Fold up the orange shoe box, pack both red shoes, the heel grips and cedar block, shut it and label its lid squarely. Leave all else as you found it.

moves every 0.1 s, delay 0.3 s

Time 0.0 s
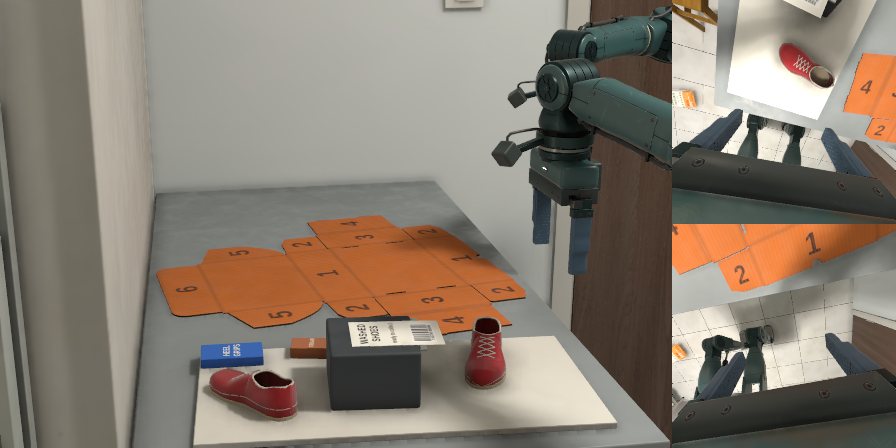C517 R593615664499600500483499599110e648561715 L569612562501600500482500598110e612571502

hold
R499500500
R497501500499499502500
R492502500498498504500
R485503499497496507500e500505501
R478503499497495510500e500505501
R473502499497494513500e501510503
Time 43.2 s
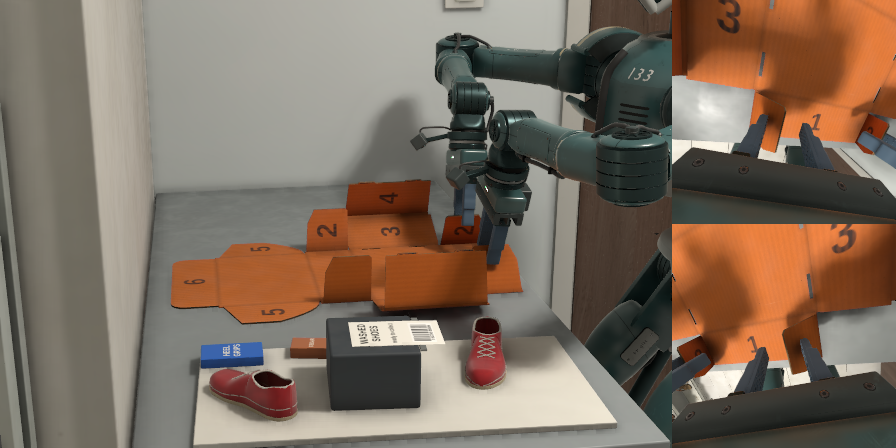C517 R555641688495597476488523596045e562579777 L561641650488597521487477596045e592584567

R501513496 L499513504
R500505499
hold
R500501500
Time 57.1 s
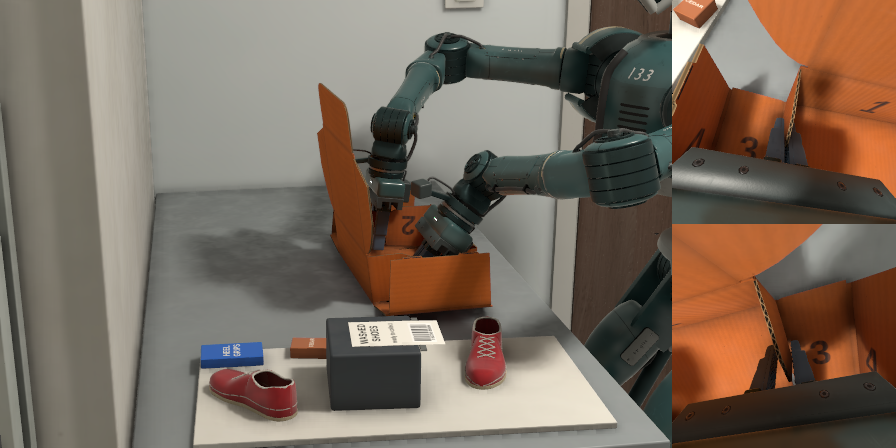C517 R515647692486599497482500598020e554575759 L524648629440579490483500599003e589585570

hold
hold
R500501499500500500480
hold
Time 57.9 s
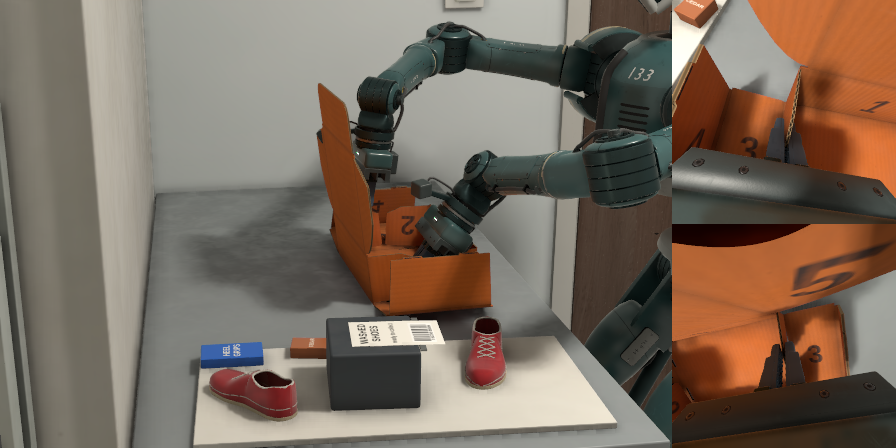C517 R510638691486599497481500598003e554572758 L524648629440579489482500598003e589585570

hold
R501504498
R500507498 L499503500500501501518
hold
R501508499
hold
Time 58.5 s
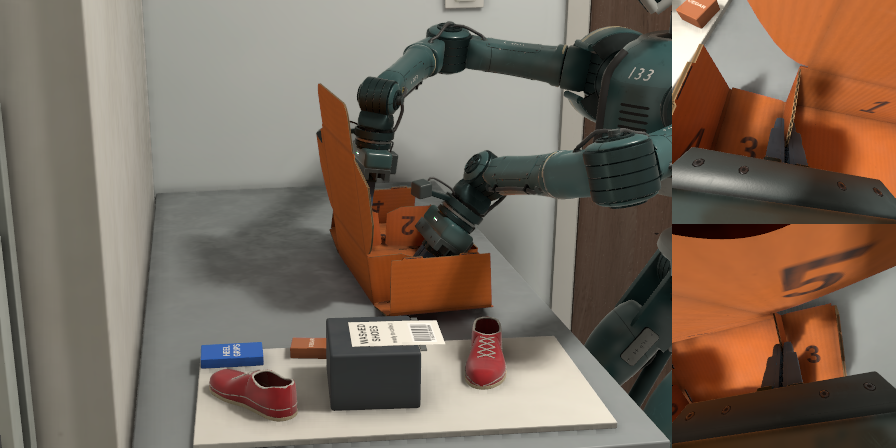C517 R510638691486599497481500598002e554572757 L525648629440579489483500598005e589585570

L499503500
L499506500
L499508500
L499508500
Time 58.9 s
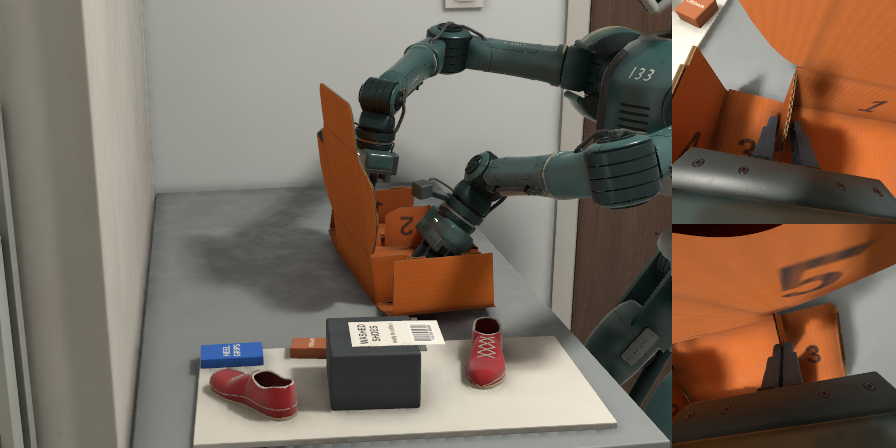C517 R510638691485599497481500598002e554572757 L525648629439579490483500599021e589585569

R500507501
hold
hold
R503510502499500504500 L500503499499497501500
R506512503498500509500e504498513 L502501499499495501500
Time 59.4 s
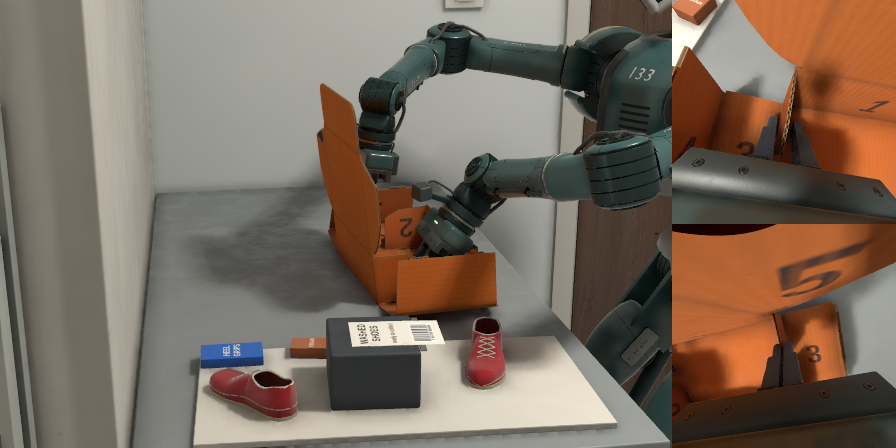C517 R510638691485599497480500598002e554572757 L525649629440579490483500599021e589586570

R505511503498500506500 L502500499499496501500
hold
hold
hold
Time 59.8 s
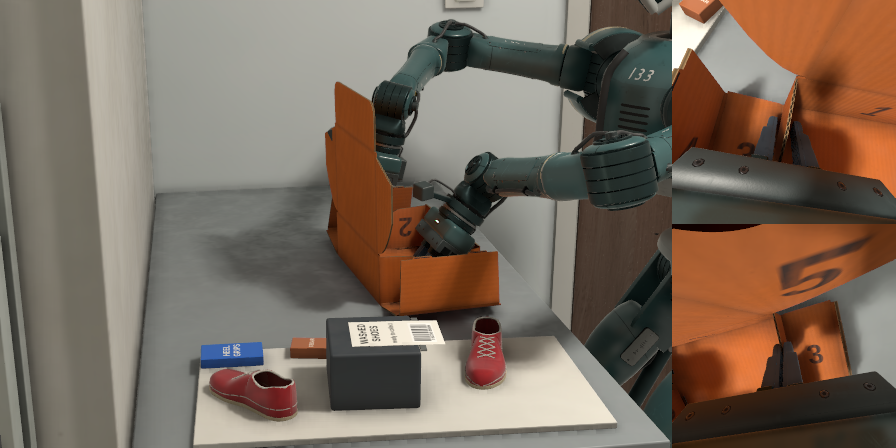C517 R511639691474597495480500598002e555571760 L525649629440579487479500598021e588586570

L499502500499500500480
hold
hold
hold
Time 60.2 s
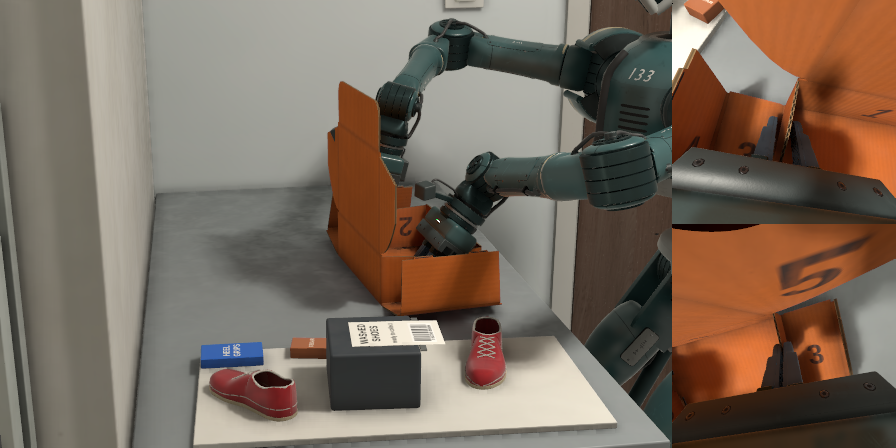C517 R512639691474596495480500598002e555570761 L526648629440579486478501598019e588586571

hold
hold
hold
hold
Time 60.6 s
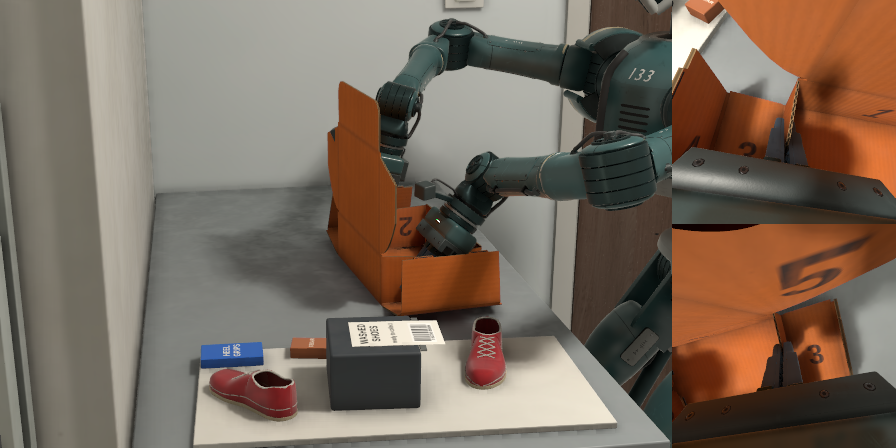C517 R512639691474596495480500598002e555570761 L526649629440579486478501597003e588586571

R501507501500501498516
hold
R500506501500500498500
hold
R501496500500499499500
R504480501502496494500
R507463504503494490540
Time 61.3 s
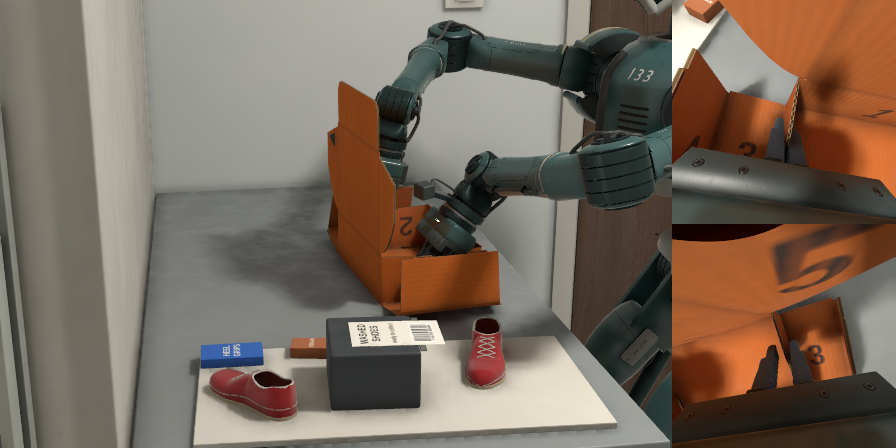C517 R512641691476597495480500598018e555571761 L525649629440579486478501598003e588586571

R511458516500495491540
R512463529498498495539
R503479541497499497500
R493496545496500498500
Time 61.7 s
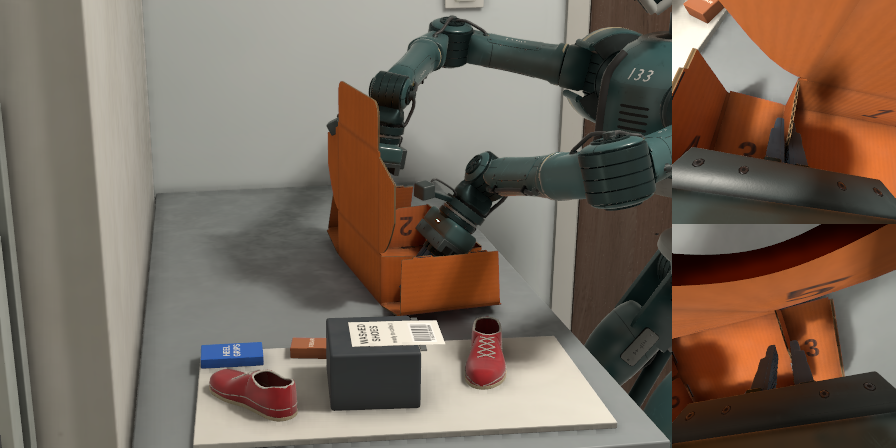C517 R514630692485599496475500597027e557567763 L525649629440579486478501598003e588586571

R490516536496500497500e512510527
R493531522497500497500
R497538508497500498500
R500539500496500498500
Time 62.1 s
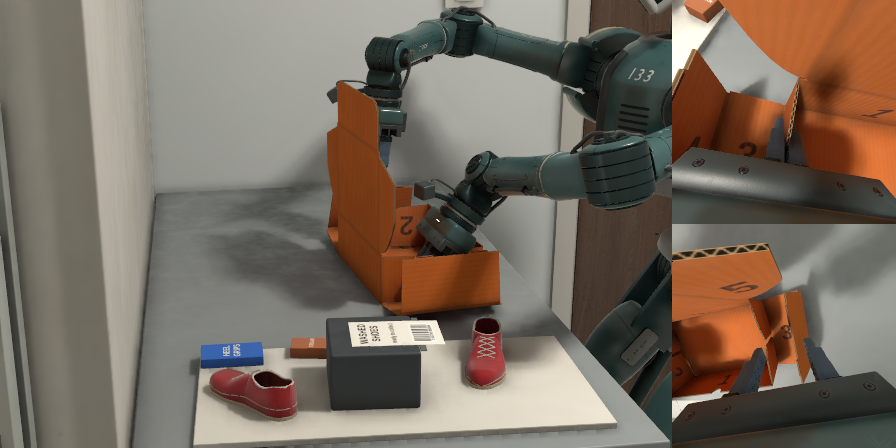C517 R515624710489599490474507596062e564568778 L526648629441579486478501598003e588586571

R501537495496500498500
R501533493497500498500
R502527491497500498500
R503521490497500498500
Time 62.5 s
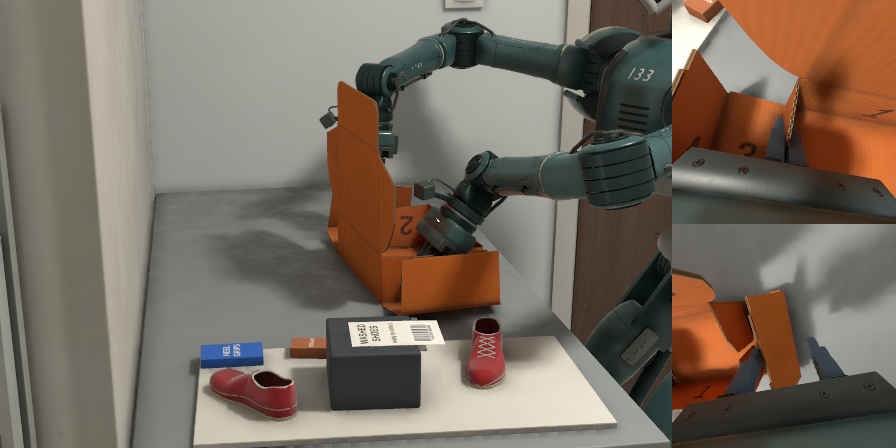C517 R514639713493599485474513596062e563575779 L526648629441579486478501598003e588586571

R502512493497500499500
hold
R500501500
hold
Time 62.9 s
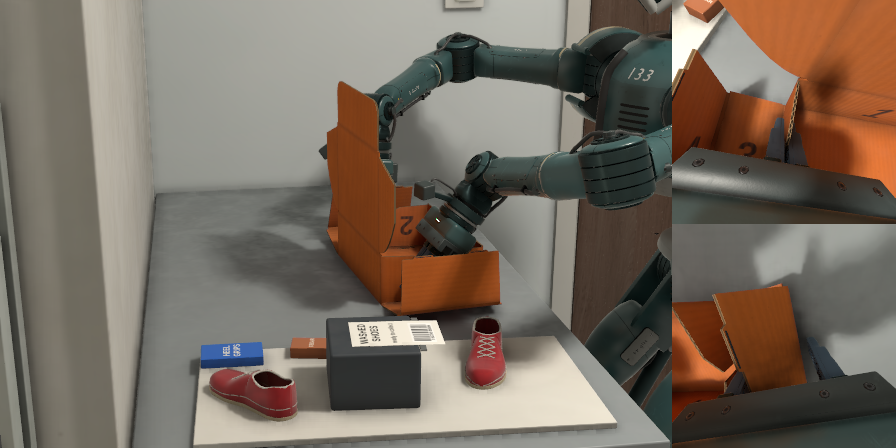C517 R515650709496598481474517595062e562580778 L526648629441579486478501598003e588586571

R500501499501500500500
R502501496502501500500
R504500493502501500505
R504494492498500498500
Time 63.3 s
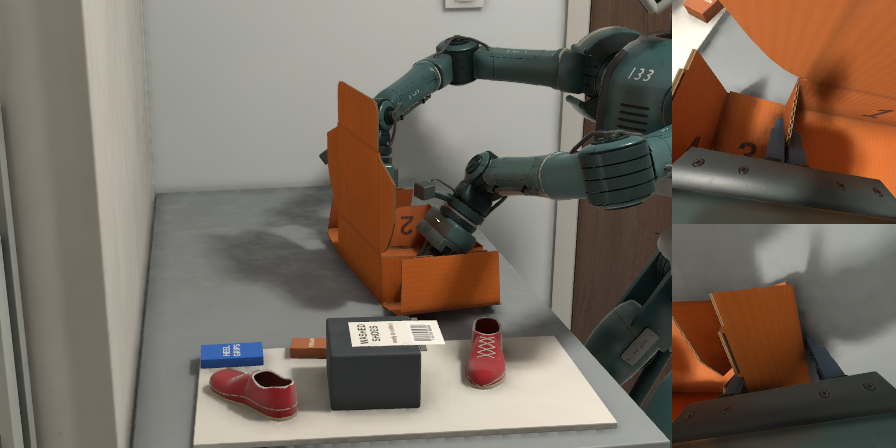C517 R515651709496598479474519595062e562581778 L526648629440579486478501598003e588586571

R503486491491500497511
R503479488486500496500
R504476486483500495516
R504478485485500496500e506501509
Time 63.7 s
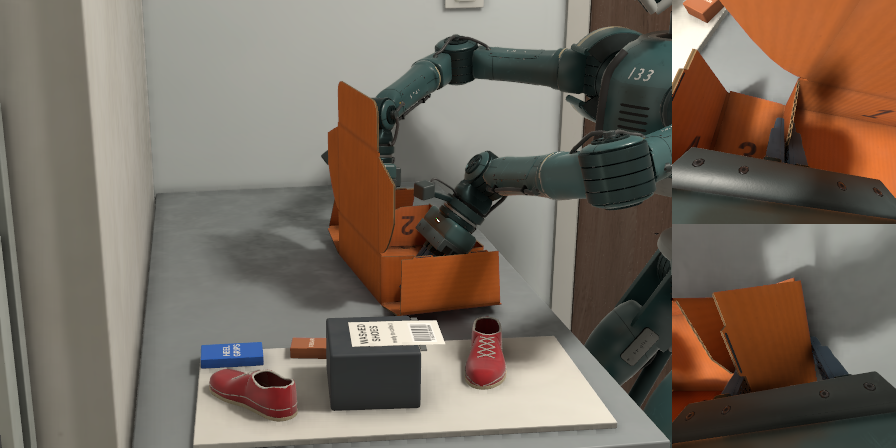C517 R516648705498597476475523594076e562580777 L526648629441579486478501598003e588586571

R503483488488500497500e505500507
R503484490489500497500
R502486490490501497508
R503485485492503502500
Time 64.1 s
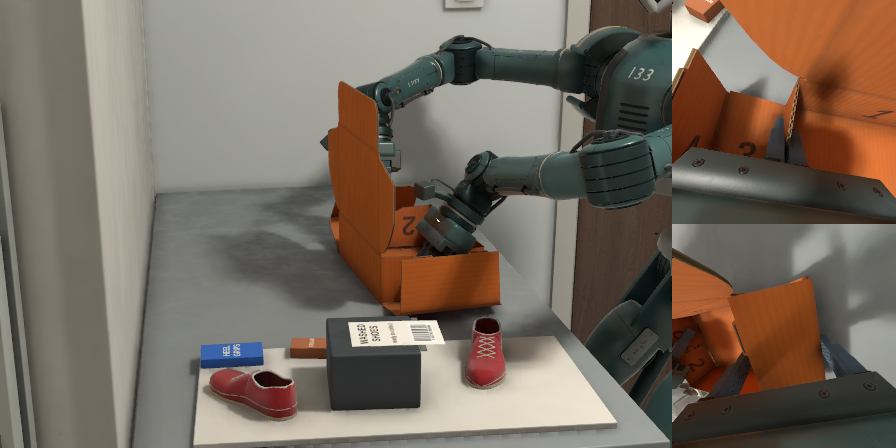C517 R518640700502591458477542588092e564581781 L526648629441579486478501597003e588586571

R506485481495505507500
R506487480497506509500
R505492482498506510500
R505495482498506510500
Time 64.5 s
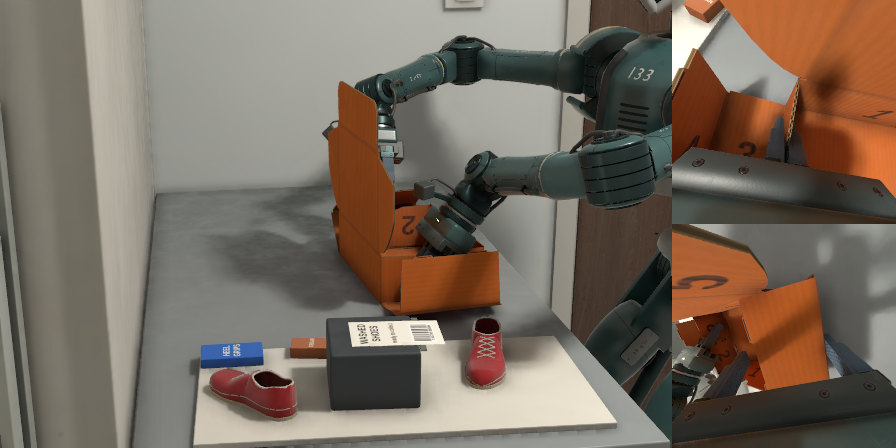C517 R519633695500584446479553582100e565581783 L526648629441579486478501598003e588586571

R505497483497505508500
R504499488498503505500
hold
hold
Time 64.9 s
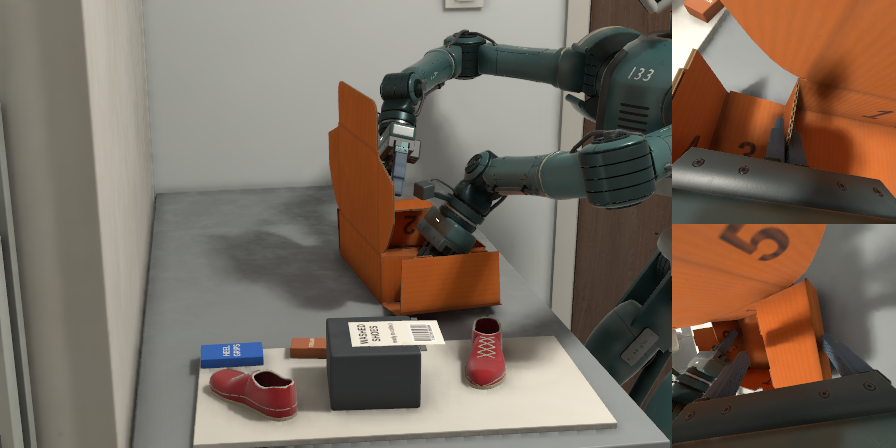C517 R521629686482581444479552583100e566578783 L526648629441580486478501598003e588586571

hold
R499504504502501500486
R499508507505502501479
R499509506510501503500e496490493
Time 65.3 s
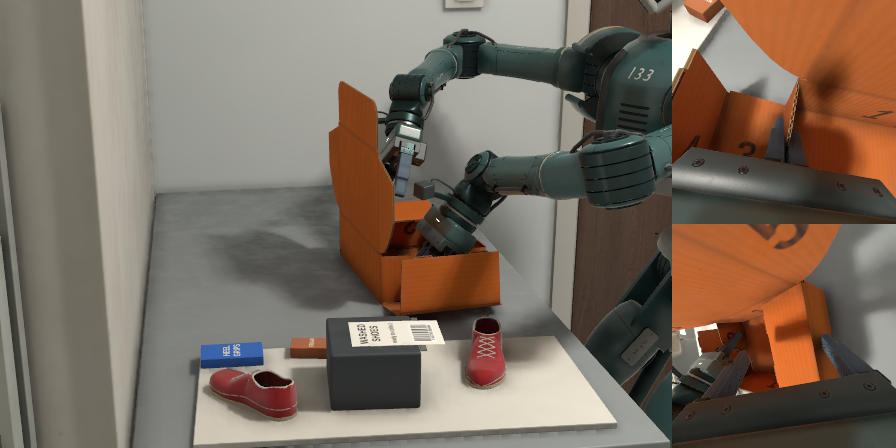C517 R522629685480580444478552583100e566578783 L526648629441579486478501598003e588586571

R500509502514500504483
R500509500517500504500
R500510500518500504496
R499512501518500505500
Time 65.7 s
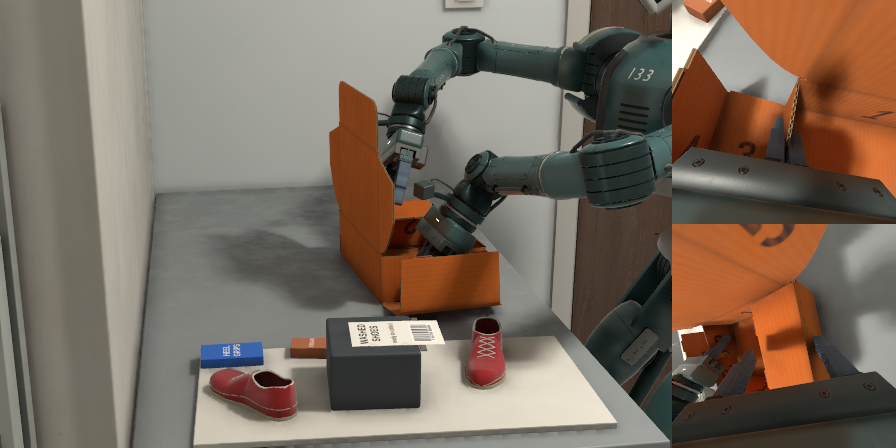C517 R522633687476586456478540589073e564575780 L526648629441579486478501598003e588586571

R499514502518500505494
R498515504516500504500
R498517505513500504490
R498516506506500507500
